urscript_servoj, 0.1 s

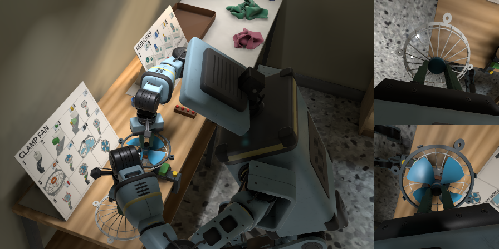R joints 129 15 -84 97 96 -97 -36, 478 -13 145, 0 -1 -100, 88 48 0, 23. L joints 130 60 -76 112 -80 106 44, 466 308 197, 1 0 -100, -17 -99 0, 39. Torso joints 310. Base. Camera 229 1087 1303, 7 -73 -68, -98 -17 8
servoj([2.2437, 0.2609, -1.4734, 1.6919, 1.6678, -1.6895, -0.6302]) # right
rq_move(203) # right
servoj([2.2656, 1.0551, -1.3306, 1.9598, -1.3883, 1.8550, 0.7646]) # left
rq_move(164) # left
set_torso([0.310])
set_base([0.000, 0.000, 0.0000])

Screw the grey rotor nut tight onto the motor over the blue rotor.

servoj([2.3003, 0.2645, -1.4937, 1.6925, 1.7147, -1.6675, -0.1677]) # right
rq_move(255) # right
servoj([2.2869, 1.0503, -1.3103, 1.9533, -1.3719, 1.8812, 0.7693]) # left
rq_move(255) # left
set_torso([0.298])
set_base([0.000, 0.000, -0.0001])
